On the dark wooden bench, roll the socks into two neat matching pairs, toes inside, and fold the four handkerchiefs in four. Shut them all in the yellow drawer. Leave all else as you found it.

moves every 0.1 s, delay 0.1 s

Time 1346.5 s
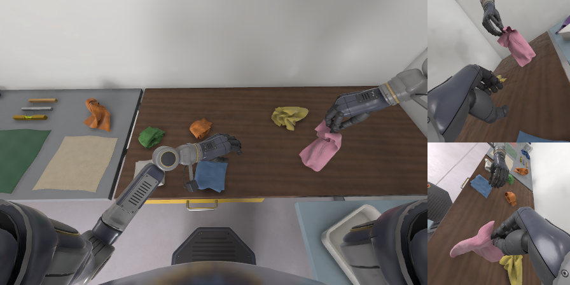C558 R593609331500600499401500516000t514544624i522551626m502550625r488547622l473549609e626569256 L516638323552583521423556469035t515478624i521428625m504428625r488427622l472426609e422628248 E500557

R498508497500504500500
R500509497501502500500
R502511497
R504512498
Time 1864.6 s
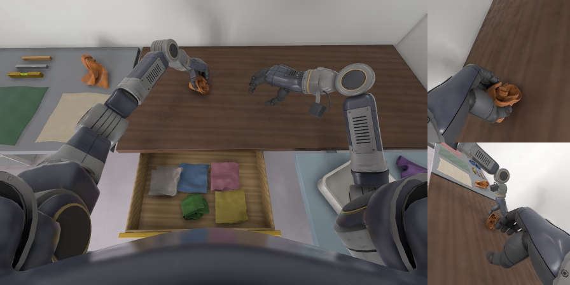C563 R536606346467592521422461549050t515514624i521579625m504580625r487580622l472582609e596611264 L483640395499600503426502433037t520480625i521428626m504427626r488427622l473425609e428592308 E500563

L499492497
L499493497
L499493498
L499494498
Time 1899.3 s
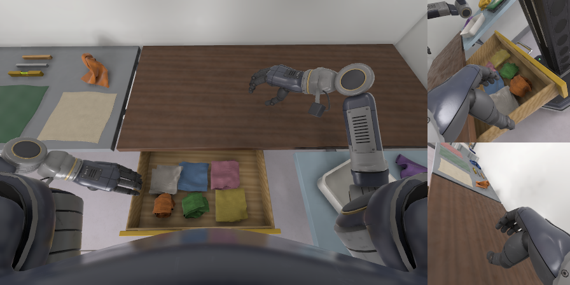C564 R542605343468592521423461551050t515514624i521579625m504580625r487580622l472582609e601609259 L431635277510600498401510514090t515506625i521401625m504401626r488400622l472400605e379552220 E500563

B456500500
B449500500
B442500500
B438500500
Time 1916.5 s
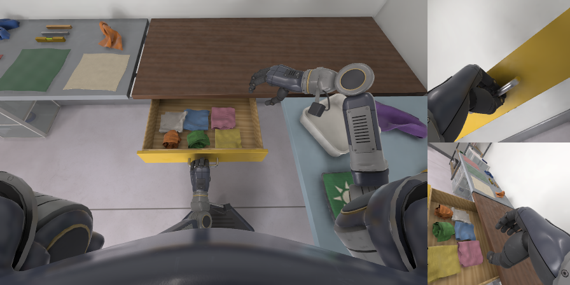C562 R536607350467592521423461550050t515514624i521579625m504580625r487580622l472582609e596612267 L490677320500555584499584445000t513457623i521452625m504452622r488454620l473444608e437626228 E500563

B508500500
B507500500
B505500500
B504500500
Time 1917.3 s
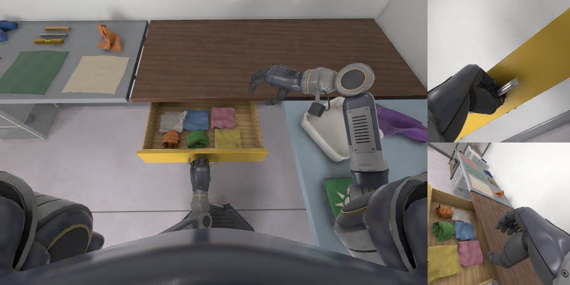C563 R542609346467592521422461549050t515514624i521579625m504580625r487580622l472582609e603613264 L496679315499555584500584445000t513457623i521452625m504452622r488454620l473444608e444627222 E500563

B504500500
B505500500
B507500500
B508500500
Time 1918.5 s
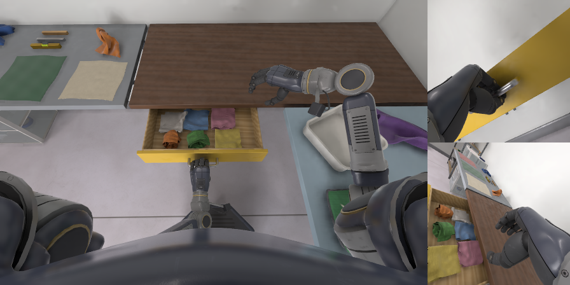C563 R537613346467592521422461548050t515514624i521579625m504580625r487580622l472582609e598617265 L491682315499555584500584445000t513457623i521452625m504452622r488454620l473444608e440631222 E500563

B507500500
B506500500
B504500500
hold
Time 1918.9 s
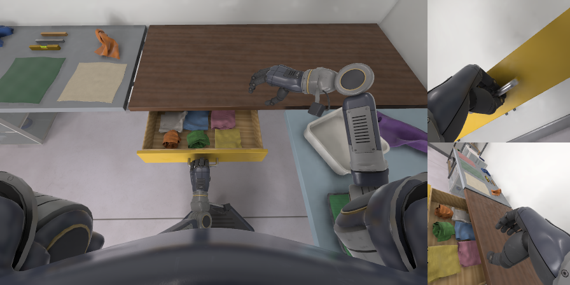C563 R536608347467592521422461549050t515514624i521579625m504580625r487580622l472582609e596612265 L489678317499555584500584445000t513457623i521452625m504452622r488454620l473444608e438626224 E500563

B501500500
hold
B502500500
B504500500
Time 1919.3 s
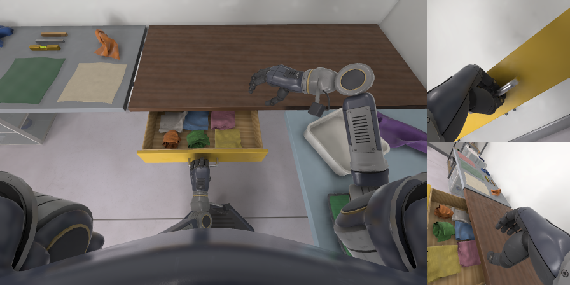C563 R538608348467592521422461549050t515514624i521579625m504580625r487580622l472582609e598613266 L492678318500555584499584445000t513457623i521452625m504452622r488454620l473444608e440627225 E500563

B506500500
B507500500
B508500500
B509500500
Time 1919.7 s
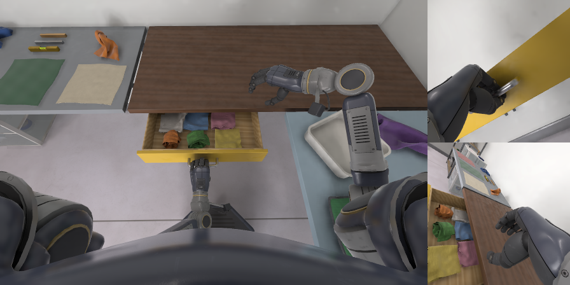C563 R538608349467592521422461549050t515514624i521579625m504580625r487580622l472582609e598613267 L492678319500555584499584445000t513457623i521452625m504452622r488454620l473444608e440627226 E500563

B510500500
B510500500
B510500500
B510500500
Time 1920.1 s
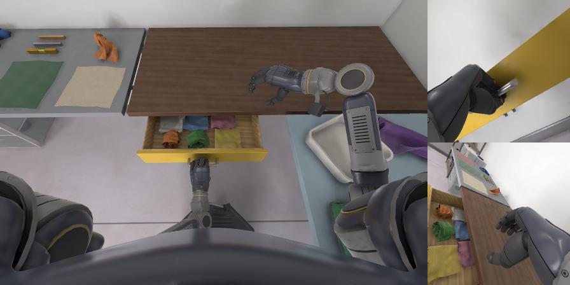C563 R535605347467592521422461549050t515514624i521579625m504580625r487580622l472582609e596609265 L489675317500555584499584445000t513457623i521452625m504452622r488454620l473444608e437623224 E500563

B510500500
B509500500
B507500501
B506500501
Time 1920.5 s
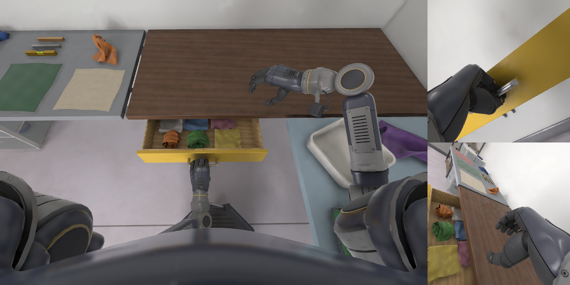C563 R539606347467592521422461549050t515514624i521579625m504580625r487580622l472582609e599611265 L492676317499555584500584445000t513457623i521452625m504452622r488454620l473444608e441625223 E500563

B505500500
B504500499
hold
B501500500
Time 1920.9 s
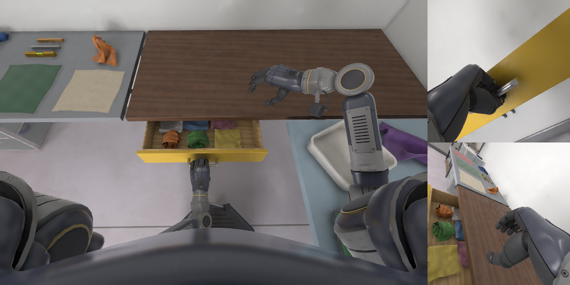C563 R537604346467592521422461549050t515514624i521579625m504580625r487580622l472582609e597608264 L490674316499555584500584445000t513457623i521452625m504452622r488454620l473444608e439622223 E500563

B502500500
B503500500
B504500500
B506500500
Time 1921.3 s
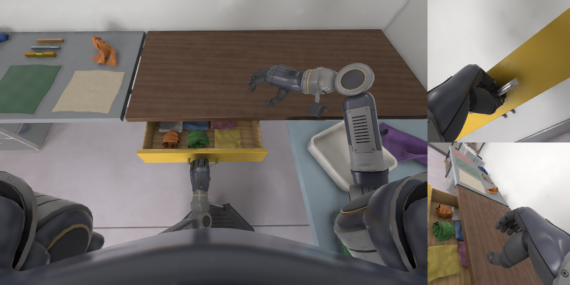C563 R537604347467592521422461549050t515514624i521579625m504580625r487580622l472582609e597608265 L490674316499555584500584445000t513457623i521452625m504452622r488454620l473444608e439622223 E500563

B508500500
B509500500
B509500500
B510500500
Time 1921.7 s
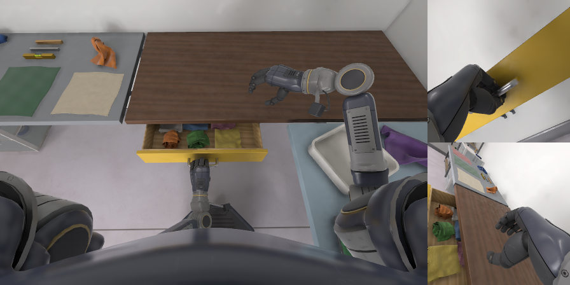C563 R539608347467592521422461549050t515514624i521579625m504580625r487580622l472582609e600613266 L493678317499555584500584445000t513457623i521452625m504452622r488454620l473444608e441627224 E500563

B510500500
B510500500
B509500500
B509500500
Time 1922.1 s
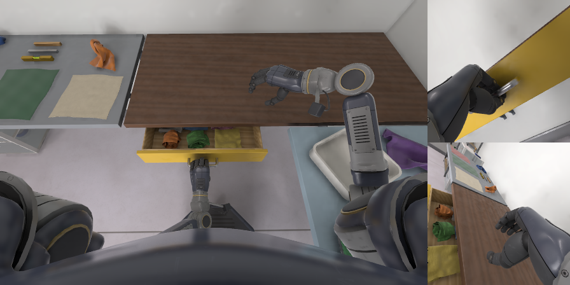C563 R537607347467592521422461549050t515514624i521579625m504580625r487580622l472582609e598612265 L490677317499555584500584445000t513457623i521452625m504452622r488454620l473444608e439626223 E500563

B508500500
B506500500
B505500500
B504500500
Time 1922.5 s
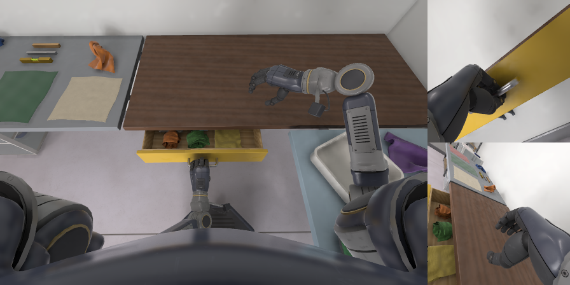C562 R540606349467592521423461550050t515514624i521579625m504580625r487580622l472582609e600610267 L493676320500555584499584445000t513457623i520452625m504452622r488454620l473444608e441625227 E500563

hold
hold
hold
L500499500500500500500
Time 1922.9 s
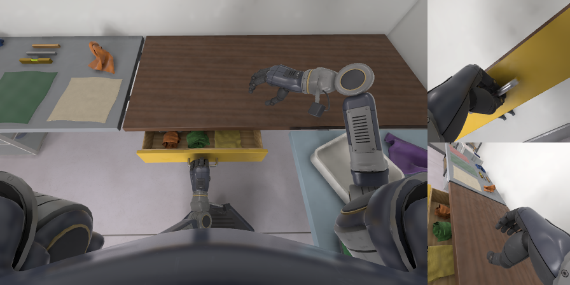C562 R540606349467592521423461550050t515514624i521579625m504580625r487580622l472582609e600610266 L493676319500555584499584445000t513457623i521452625m504452622r488454620l473444608e441625227 E500563

L500499501
L500498503t506470484
L500498504
L500498506
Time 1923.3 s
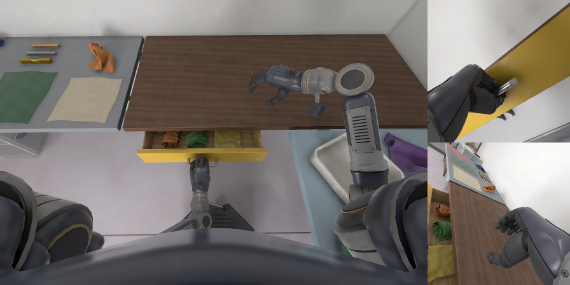C562 R540606349467592521423461550050t515514624i521579625m504580625r487580622l472582609e599610266 L493676319500555584499584445000t513456623i521451625m504451623r488454620l473444608e441625227 E500563

L500498507
L500497509
L500497510
L500498510
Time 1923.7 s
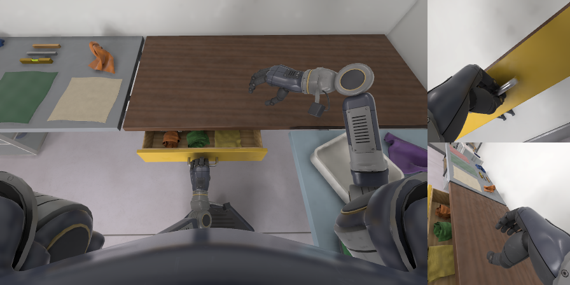C562 R540606349467592522423461550050t515514624i521579625m504580625r487580622l472582609e600611267 L493676321500555584499584445000t513456623i521451625m504452623r488454620l473444608e441625228 E500563

L500497510
L500497509
L500497510
L500497510
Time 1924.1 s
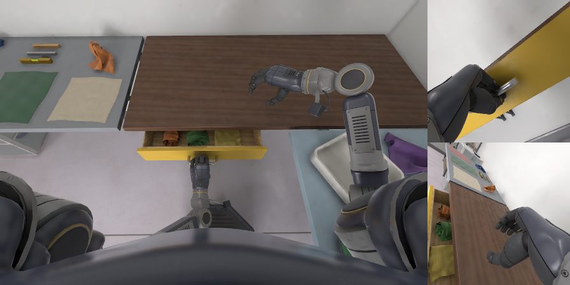C562 R540606349467592522423461550050t515514624i521579625m504580625r487580622l472582609e600610267 L493676322500555584499584445000t513456623i521451625m504452623r488454620l473444608e441625229 E500563

L500497510
L500497510
L500497511
L500497511
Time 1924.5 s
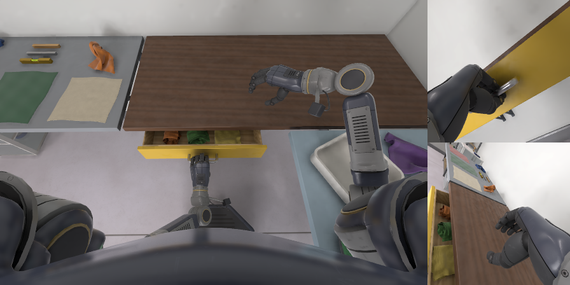C562 R540606349467592522423461550050t515514624i521579625m504580625r487580622l472582609e600610267 L493676325500555584499584445000t513456623i521451625m504452623r488454620l473444608e442626230 E500563

L500497511
L500497511
L500497511
L500497511
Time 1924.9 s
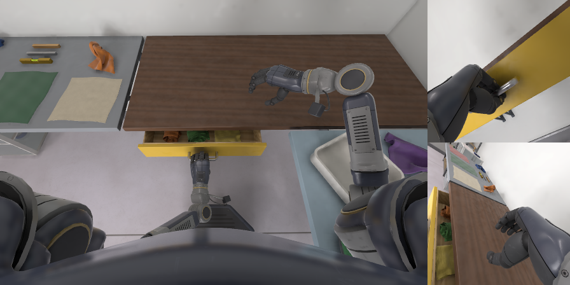C562 R540606349467592521423461550050t515514624i521579625m504580625r487580622l472582609e600610267 L493676327500555584499584445000t513456623i521451625m504452623r488454620l473444608e442626231 E500563

L500496511
L500496511
L500496512
L500496512
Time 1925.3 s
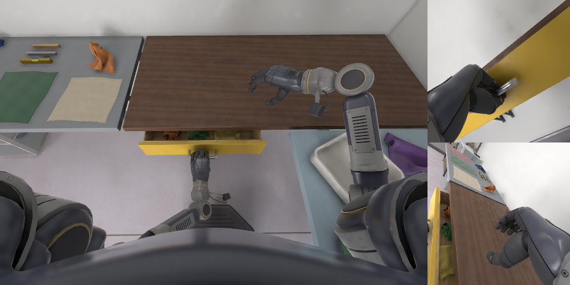C562 R540606349467592521423461550050t515514624i521579625m504580625r487580622l472582609e600610267 L493676330500555584499584445000t513456623i521451625m504452623r488454620l473444608e442626233 E500563

L500496511
L500496511
L500496511
L500496511
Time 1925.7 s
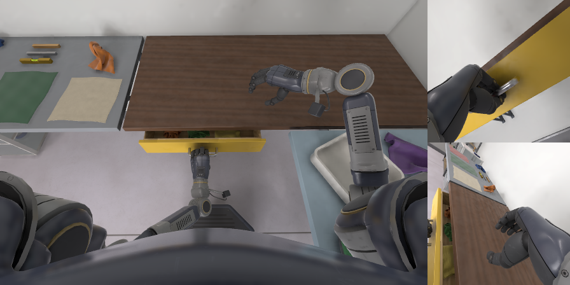C562 R540606349467592521423461550050t515514624i521579625m504580625r487580622l472582609e600610266 L493676332500555584499584445000t513456623i521451625m504452623r488454620l473444608e443627234 E500563

L500496511
L500496512
L500496512
L500496511
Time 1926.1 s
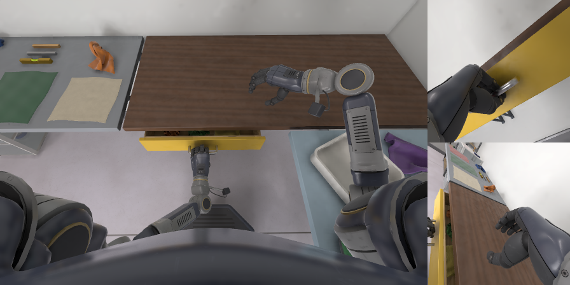C562 R540606349467592521423461550050t515514624i521579625m504580625r487580622l472582609e600610266 L493676335500555584499584445000t513456623i521451625m504452623r488454620l473444608e443627236 E500563

L500496511
L500496511
L500496511
L500495511
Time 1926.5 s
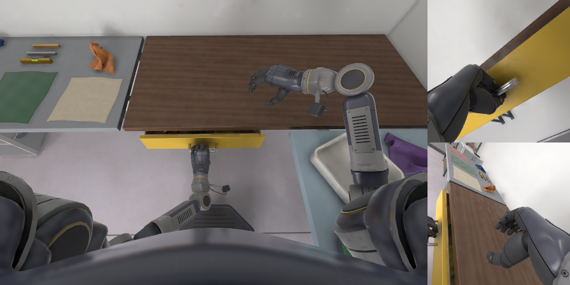C562 R540606349467592521423461550050t515514624i521579625m504580625r487580622l472582609e600610266 L493676337500555584499584445000t513456623i521451625m504452623r488454620l473444608e444627237 E500563

L500495511
L500496511
L500496510
L500495510
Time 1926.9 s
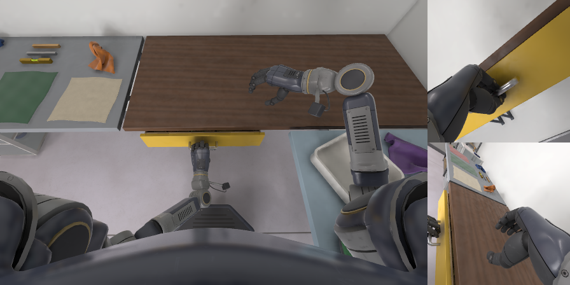C562 R540606349467592521423461550050t515514624i521579625m504580625r487580622l472582609e600610266 L493676339500555584499584445000t513456623i521451625m504452623r488454620l473444608e444628239 E500563

L500495510
L500496509
L500496509
L500495509
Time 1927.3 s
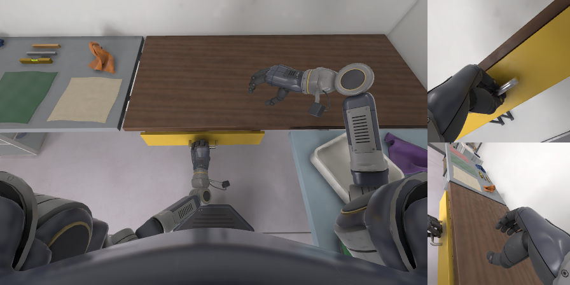C562 R540606349467592521423461550050t515514624i521579625m504580625r487580622l472582609e600610266 L493676341500555584499584445000t513456623i521451625m504452623r488454620l473444608e444628240 E500563

L500495509
L500495509
L500495509
L500495509
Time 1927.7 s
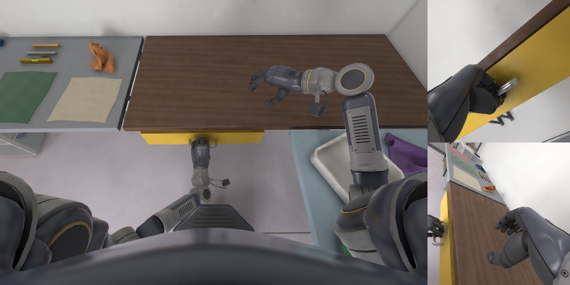C562 R540606349467592521423461550050t515514624i521579625m504580625r487580622l472582609e600610266 L493676343500555583499583445000t513456623i521451625m504452623r488454620l473444608e445628241 E500563

L500496509
L500496509
L500495508
L500495508
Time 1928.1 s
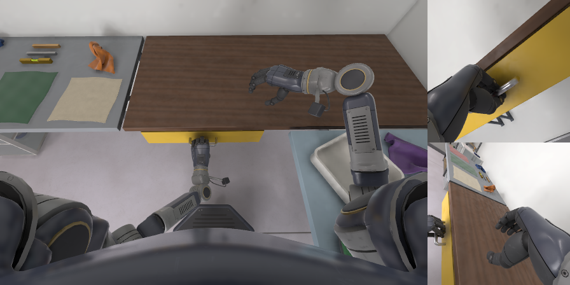C562 R540606349467592521423461550050t515514624i521579625m504580625r487580622l472582609e600610266 L493676344500555584499583445000t513456623i521451625m504452623r488454620l473444608e445628242 E500563

L500495508
L500495508
L500495508
L500495508
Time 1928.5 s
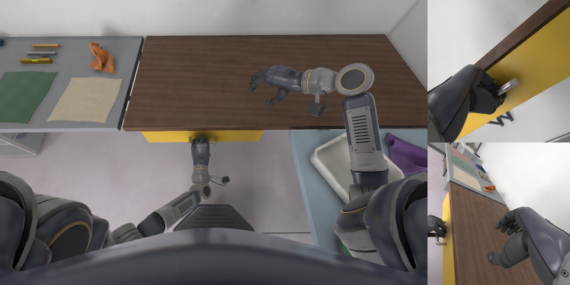C562 R540606349467592521423461550050t515514624i521579625m504580625r487580622l472582609e600610266 L493676345500555583499583445000t513456623i521451625m504452623r488454620l473444608e445628243 E500563

L500495508
hold
L500495507
hold
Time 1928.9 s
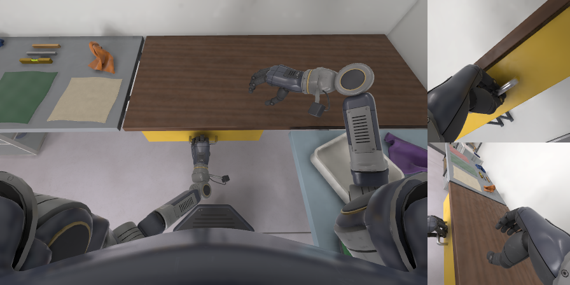C562 R540606349467592521423461550050t515514624i521579625m504580625r487580622l472582609e600610266 L493676346500555583499583445000t513456623i521451625m504452623r488454620l473444608e445628244 E500563

L500495507
hold
L501495507
hold
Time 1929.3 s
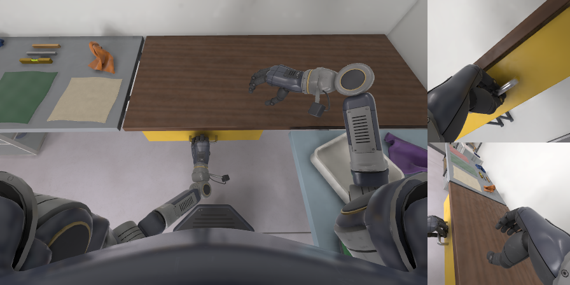C562 R540606349467592521423461550050t515514624i521579625m504580625r487580622l472582609e600610266 L493676347500555583499583445000t513456623i521451625m504452623r488454620l473444608e445628245 E500563

L500495506
L500495506
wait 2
L501495506
hold
L500495506
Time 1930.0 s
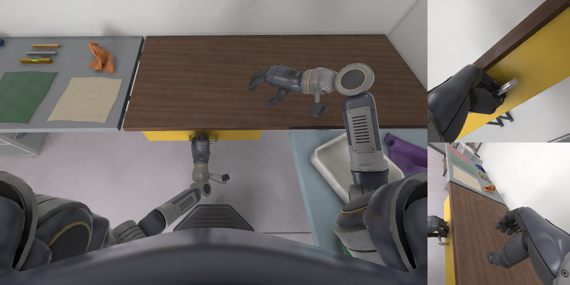C562 R540606349467592521423461550050t515514624i521579625m504580625r487580622l472582609e600610266 L493676347500555584499583445000t513456623i521451625m504452623r488454620l473444608e445628245 E500563

hold
hold
L501495506
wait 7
L500496507
hold
L500495508
L500495509
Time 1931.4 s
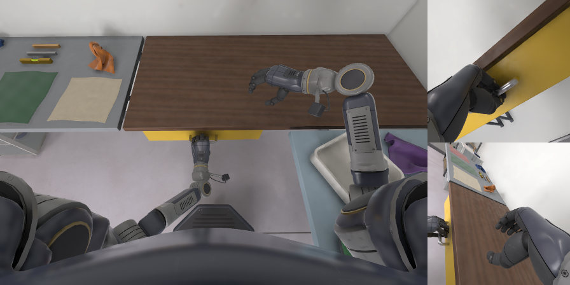C562 R540606349467592522423461550050t515514624i521579625m504580625r487580622l472582609e600610267 L493676348500555584499584445000t513456623i520452625m504452622r488454620l473444608e445628245 E500563

hold
L501496510
L501496511
L500500500
hold
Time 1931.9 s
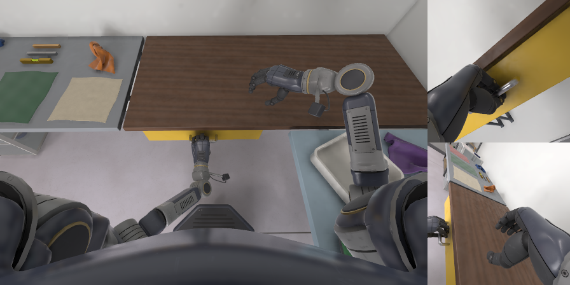C562 R540606349467592522423461550050t515514624i521579625m504580625r487580622l472582609e600611267 L493676348500554584499584446000t513456623i521451625m504451623r488454620l473444608e445629246 E500563

hold
hold
hold
hold
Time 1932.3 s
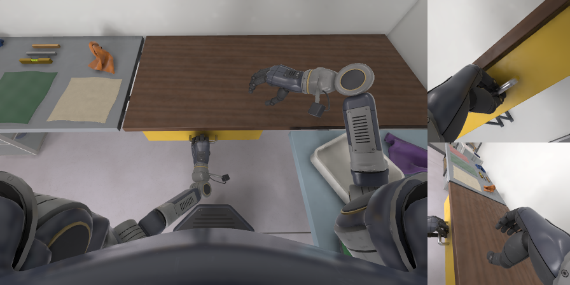C562 R540606349467592521423461550050t515514624i521579625m504580625r487580622l472582609e600610266 L493677347500555584499584445000t513455622i521451625m504451623r488454620l473444608e445628245 E500563

L500500499
hold
L500499500
Lm501505497
L499499499
hold
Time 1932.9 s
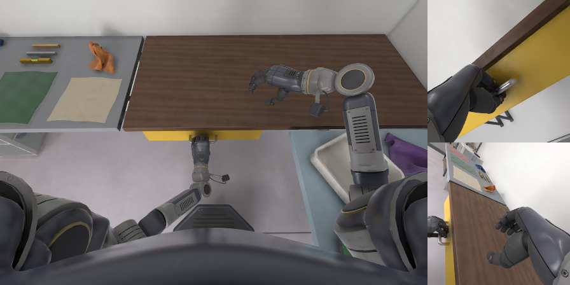C562 R540606349467592521423461550050t515514624i521579625m504580625r487580622l472582609e600610266 L493677347500555584499584445000t513454622i521450625m505450623r488454620l473444608e445628245 E500563

Li498518491
Lt505473484i499517491m500505498
Li499517492m499504498
L500499500t504479487i499512494m499501499r500498501l500498500
L500497501t503497496i503498500m499493501r499491502l499493501
Lt501517501i503485502m500485503r499483502l499491501
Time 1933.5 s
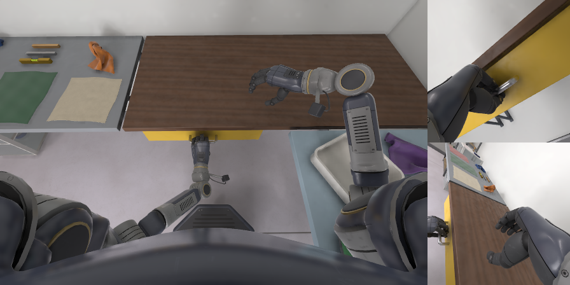C562 R540606349467592521423461550050t515514624i521579625m504580625r487580622l472582609e599610266 L493677347500555584499584445000t513453621i522450625m503450623r488453620l473443609e445628245 E500563

Lt500522502i501482502m499483503r500486501l500491500
L499498502t500520503i501483502m500482504r500491500l500493500
Lt500509501i501484501m500483503r500493500
Lt500502501i500485501m500483503
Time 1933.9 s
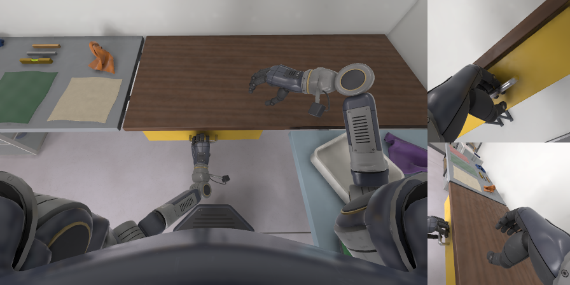C562 R540606349467592522423461550050t515514624i521579625m504580625r487580622l472582609e600610266 L493677346500555583499583445019t514475623i523440625m503441623r488437621l472432609e445628244 E500563

Li499486501m501483504
L499496505t501499501i498487501m501483504
L499495504i498488501m501483504
L499494503
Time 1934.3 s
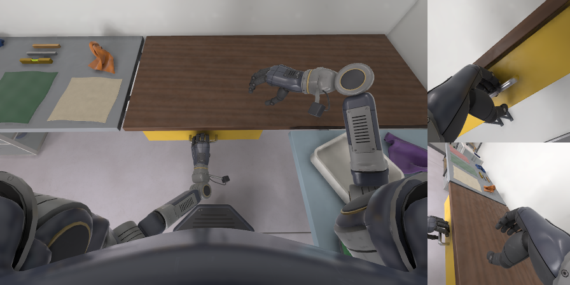C562 R540606349467592521423461550050t515514624i521579625m504580625r487580622l472582609e600610267 L493677346500555584499584445025t514475624i521434624m504436624r487433622l472431609e445628244 E500563

L499494501t500499500i499491502m501485503
L499494501t501499500i499493502m501487503
L499495500
L499495500i500496501m500491502
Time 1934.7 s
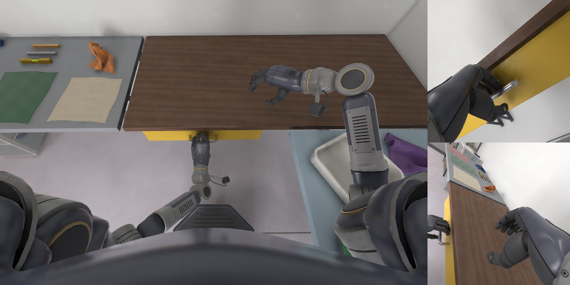C562 R540606349467592521423461550050t515514624i521579625m504580625r487580622l472582609e599610266 L493675345500555584499584445029t515474624i519430625m505430625r487433622l472431609e445628242 E500563

L499496500i500497501m500493502
L499498500i500498501m499495502
L499499500i500500501m499496502
L499499500i501501500m499498501
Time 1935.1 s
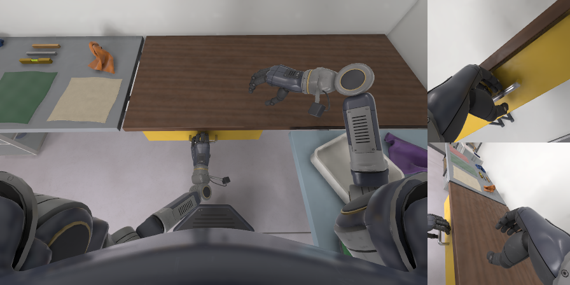C562 R540606349467592521423461550050t515514624i521579625m504580625r487580622l472582609e599610266 L493674344500555584499584445030t515474624i519429626m505428627r487433622l472431609e444628241 E500563

L498499499i501502500m499499501
L498498498i501503500m499500501
L499497496i501503499
L500496493i501503499m500502500
L500495491m500504498
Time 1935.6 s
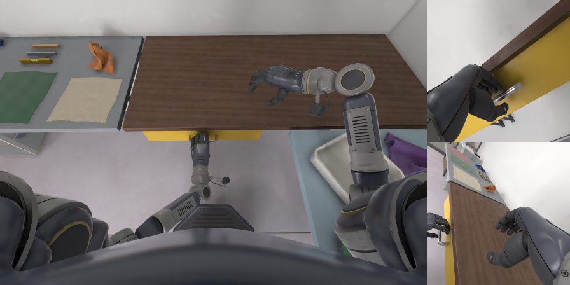C562 R540606349467592521423461550050t515514624i521579625m504580625r487580622l472582609e599610266 L493673343500555584499584445028t515474624i521432626m504428627r487433622l472431609e444628238 E500563

L499494490m500505498
L499493489
L500493488
L500493489
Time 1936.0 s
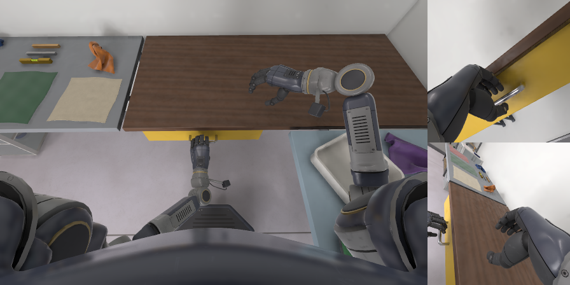C562 R540606349467592521423461550050t515514624i521579625m504580625r487580622l472582609e599610266 L493670339500555584499584445025t515474624i521433625m504433625r487433622l472431609e443627233 E500563

L499493490
L499494490
L500494491
L500495493
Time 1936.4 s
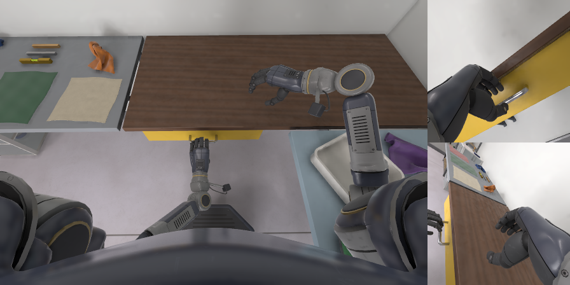C562 R540606349467592521423461550050t515514624i521579625m504580625r487580622l472582609e599610266 L493668334500555583499583445025t515474624i521433625m504433625r487433622l472431609e442625229 E500563

L500497495
hold
hold
Rt500499500i500501500m500501500l500501500 Lt500501500i500498500m500499500r500498500l500498500
